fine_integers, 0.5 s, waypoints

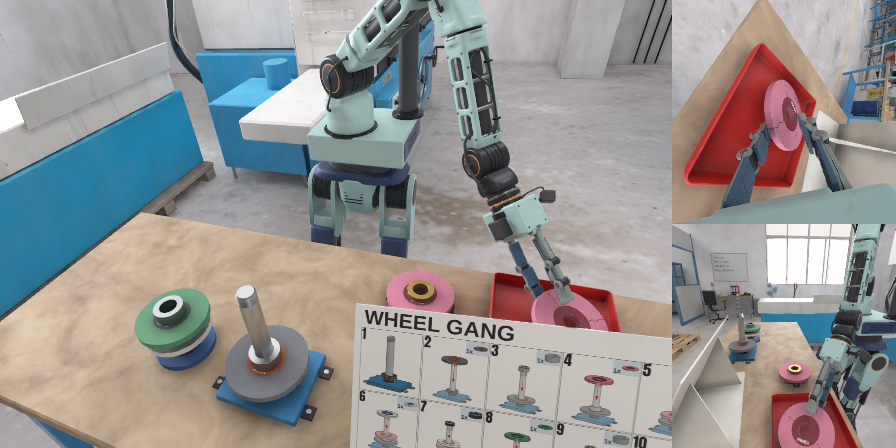R 393 519 76, 46 54 -70, 45 54 71, 48. Base. Camera 1015 385 662, -73 -34 -59, -36 93 -9
39295,51909,7576,9220,25091,10429,4779,0,0,0

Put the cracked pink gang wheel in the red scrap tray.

38577,50970,4962,9227,25090,10428,5616,-1,-3,0
